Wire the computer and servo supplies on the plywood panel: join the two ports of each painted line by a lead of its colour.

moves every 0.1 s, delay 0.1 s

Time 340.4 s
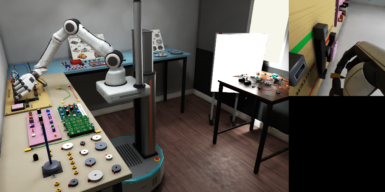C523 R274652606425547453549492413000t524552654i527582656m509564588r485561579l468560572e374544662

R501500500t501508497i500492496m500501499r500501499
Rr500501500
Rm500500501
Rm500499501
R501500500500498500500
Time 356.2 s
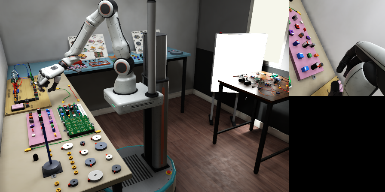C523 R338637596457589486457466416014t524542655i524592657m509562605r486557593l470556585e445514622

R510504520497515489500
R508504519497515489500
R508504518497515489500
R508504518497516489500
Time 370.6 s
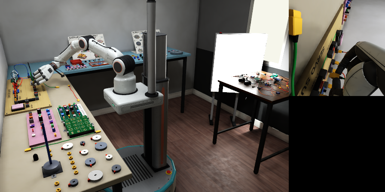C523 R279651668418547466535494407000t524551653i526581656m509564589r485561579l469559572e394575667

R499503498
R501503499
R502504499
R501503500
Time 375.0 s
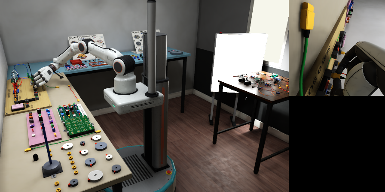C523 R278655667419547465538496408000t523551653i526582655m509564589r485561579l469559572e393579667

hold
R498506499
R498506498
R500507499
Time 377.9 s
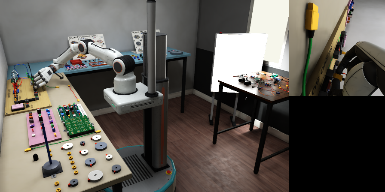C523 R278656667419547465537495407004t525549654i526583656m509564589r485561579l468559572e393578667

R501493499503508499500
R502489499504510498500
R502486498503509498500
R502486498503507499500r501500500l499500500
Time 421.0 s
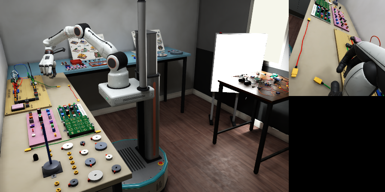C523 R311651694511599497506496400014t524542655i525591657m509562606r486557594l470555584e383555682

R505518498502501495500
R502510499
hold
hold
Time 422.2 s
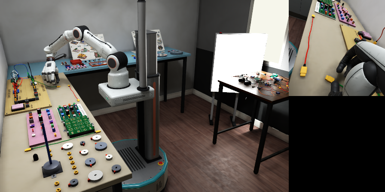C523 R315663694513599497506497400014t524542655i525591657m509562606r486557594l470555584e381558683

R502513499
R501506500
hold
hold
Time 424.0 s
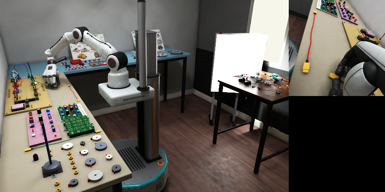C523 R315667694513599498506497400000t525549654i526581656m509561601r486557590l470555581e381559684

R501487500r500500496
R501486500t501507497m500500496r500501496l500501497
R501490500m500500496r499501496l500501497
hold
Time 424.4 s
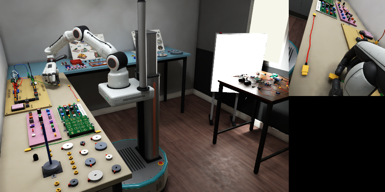C523 R315662694513599498506497400000t524549654i526581656m509561595r486557585l470557576e382557683

Rm500501496r499501496l500501497
hold
hold
Rm500502498r500502498l500501499
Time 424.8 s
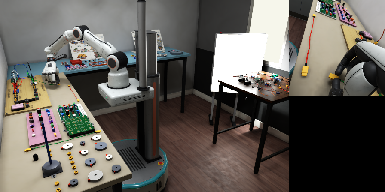C523 R315662694513599498506497400001t524549654i526581656m509562591r486558581l469558573e382557683

R500497494
R497493484500498501500
R494488476500494504500r500502499
R494484472499490507500
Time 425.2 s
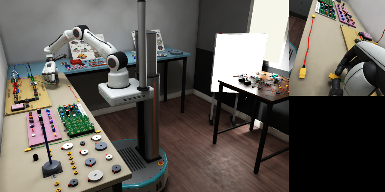C523 R313659688511599498510497401002t524549654i526581656m509564589r486560579l469559572e382554680

R496486472498487510500
R497493475495487512500
R497502477494487512500
R496509476495487512500
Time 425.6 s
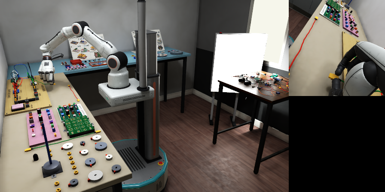C523 R310656677495600493530495405002t524549654i526581656m509564589r486561579l469559572e384548674

R496512472497488510500
R495512473498491508500
R496512478498493506500
R499514490499496503500
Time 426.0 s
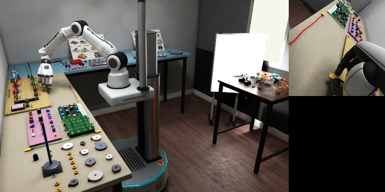C523 R308661666484598488544496410002t524549654i526581656m509564589r486561579l469559572e382548670

R500512497501498498500t500504499i500497499
R499508499505499491500t499500500i500499500
R497505499508499486500t500499500i500501500
R497506498509498485500
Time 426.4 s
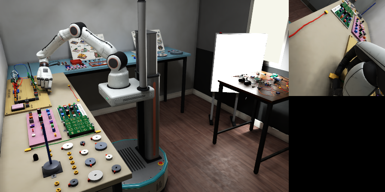C523 R307665665492599492547497412002t524549654i526581656m509564589r486561579l469559572e377554668

R498504499508498485500
R500501499509498485500
R500501499507499488500
hold
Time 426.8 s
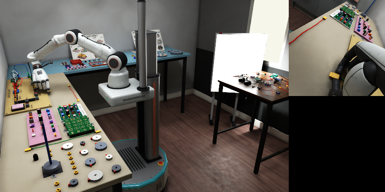C523 R308667665514599505549498413004t525548655i526583657m509564589r486561579l469559572e370566665

hold
Rt498500500
hold
Rt499506498i501496498m500498516r500496514l501496512
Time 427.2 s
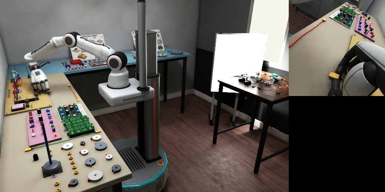C523 R308667665516599507548498413004t526548654i526583657m509564589r486561579l469559572e370566665

Rt500512496i502490495m500498512r500497511l501497509
Rt501518492i503484491m500500505r500499504l501499503
Rt501518492i503484491m500500495r500500496
R502499499r500500496
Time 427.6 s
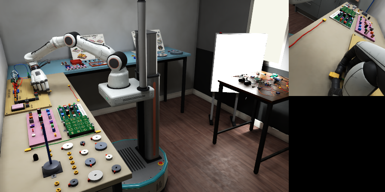C523 R307667665516599507548498412000t526550654i526581656m509562599r486558588l470556579e370566665

R502497499m500500496r500501496l501501497
R502494499500500500500m500500496r500501496l501501497
R502491499m500500496r499501496l500501497
R502490499m500501496r499501497l500501497
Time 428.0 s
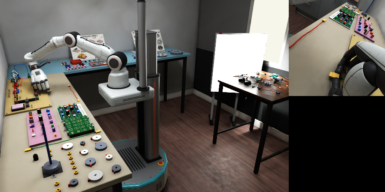C523 R308665665516599507548498412000t525551654i527581656m509562593r486559582l470558575e370565665

R501493500
Rm500502498r500502498l500501498
hold
hold
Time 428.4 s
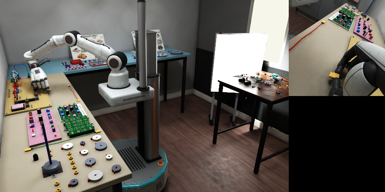C523 R308663665516599507548498412000t525551654i527581656m509564590r486560580l469559573e370564665

hold
R501488499499500501500
R500478499498500504500
R500471499495500509500
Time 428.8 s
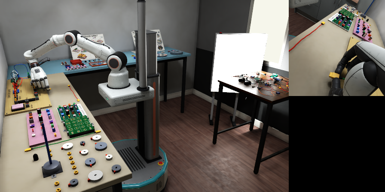C523 R307659665513599505548498413001t525551654i527581656m509564589r486561580l469559572e372561665

R500471498492500512500
R499475498490500513500
R498480497490500514500
R497483497490501514500
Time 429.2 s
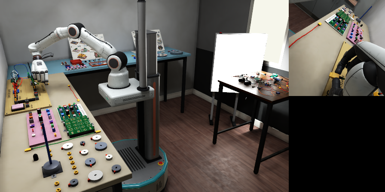C523 R305648663494599492549496413001t525551654i527581656m509564589r486561580l469559572e381548667

R496484496490501514500
R495487495490500515500
R494488494491500515500
R494488494491501515500
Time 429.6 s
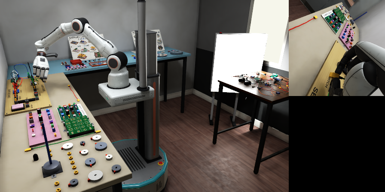C523 R301642660470592476550494414000t525551654i527581656m509564589r486561580l469559572e387541668

R493489494491501515500t504517493
R493491493491501515500
R492493492491500515500
R491495491491500516500
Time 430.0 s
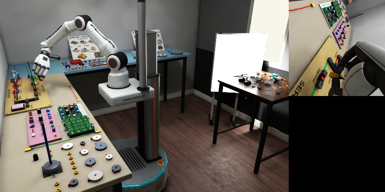C523 R296637656450579464551493414000t526551654i527581656m509564589r486561580l469559572e391538670

R490498492491501515500
R490501492491502515500
R490506491491501516500
R490512491492501516500
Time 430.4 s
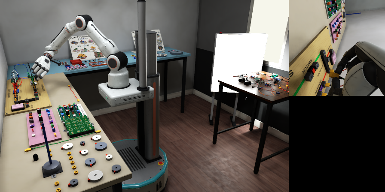C523 R290638652433560456551493414000t526551654i527581656m509564589r486561580l469559572e391539672

R492517493492502515500
R496523495493502513500t501517492i502484491
R499526498495501511500
R501522499497501507500
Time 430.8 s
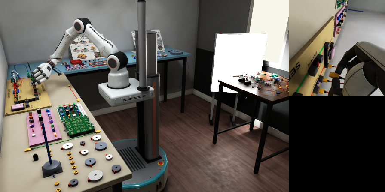C523 R287648650423543452550494414000t525551654i526581656m509564589r486561580l469559572e386546675

R502516499498500504500
R502508499
R501502500
hold
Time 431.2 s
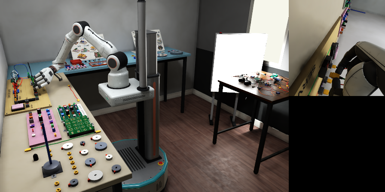C523 R287651650422540452551494414000t525551654i526581656m509564589r486561580l469559572e384549677

hold
R501502499502497499500
R502505499503493499500
R501505500
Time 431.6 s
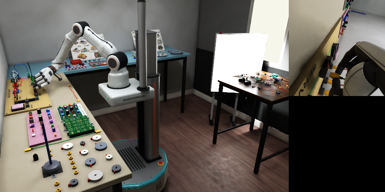C523 R288652650425542449555496416000t525551654i526581656m509564589r486561580l469559572e383551677

R501503500501498500500
R501503499
R501504499
hold
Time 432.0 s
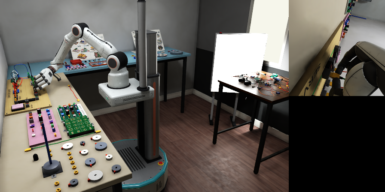C523 R287654650426542448556496417000t524551654i526581656m509564589r486561580l469559572e382552678

hold
hold
R501502500
R501503500
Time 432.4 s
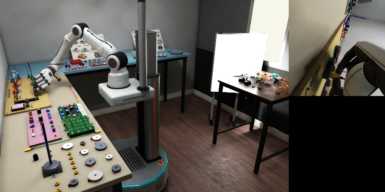C523 R288654650426542448556496417000t524551654i526582656m509564589r486561580l469559572e382552678

R501503500
R500504500
hold
hold
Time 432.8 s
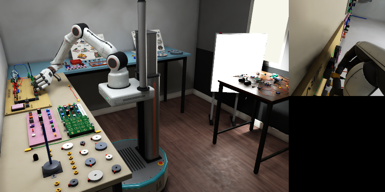C523 R287655650426543448556496417000t523552653i526582656m509564589r486561580l469559572e382553678

R501503499
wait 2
R502503500
hold
R500503499
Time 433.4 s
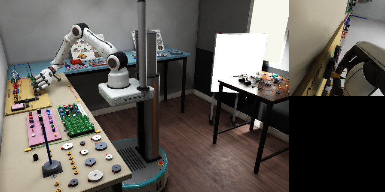C523 R288655650426543448556496417000t523552653i526582656m509564589r486561580l469559572e382553678

R498503498
R500503499
R503503501
R501502500
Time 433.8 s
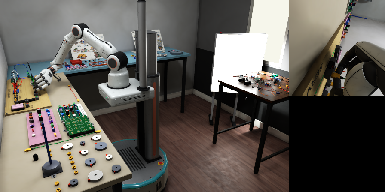C523 R287655650426543448556496417000t523552653i526582656m509564589r486561580l469559572e382553678

R498502498
R499502499
R501502500
hold
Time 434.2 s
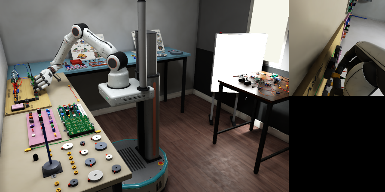C523 R287655650426543448556496417000t523552653i526582656m509564589r486561580l469559572e382553678

R501502500
hold
hold
R502502500
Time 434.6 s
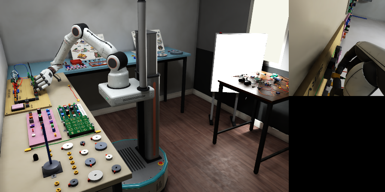C523 R287655650426543448556496417000t523552653i526582656m509564589r486561580l469559572e382553678

R502503501
R500503500
R498503499t505516493i503483491
R500502500
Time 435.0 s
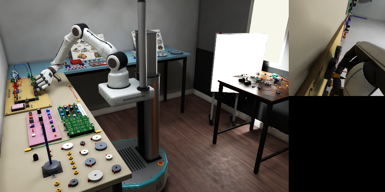C523 R287655650426543448556496417000t523552653i526582656m509564589r486561580l469559572e381553678

R502502501
R501502500
R499502498
R500502499
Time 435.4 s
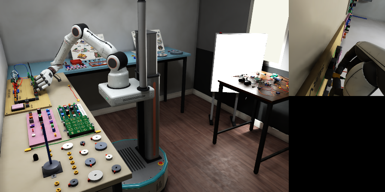C523 R287656650426543448556496417000t524552653i526582656m509564589r486561580l469559572e381553678

R502502500
R501503500
R499503499
hold
R501503499
